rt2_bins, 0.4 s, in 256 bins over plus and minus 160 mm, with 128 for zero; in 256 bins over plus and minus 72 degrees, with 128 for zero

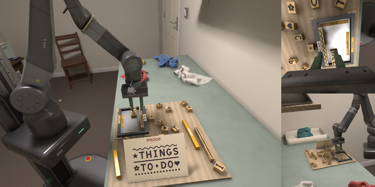R 406 209 86, 0 0 -100, -91 -41 0, 33. Base. Camera 681 -294 519, -38 76 -53, 92 39 -9

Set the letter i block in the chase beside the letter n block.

0 196 105 133 129 128 109 173 128 128 128
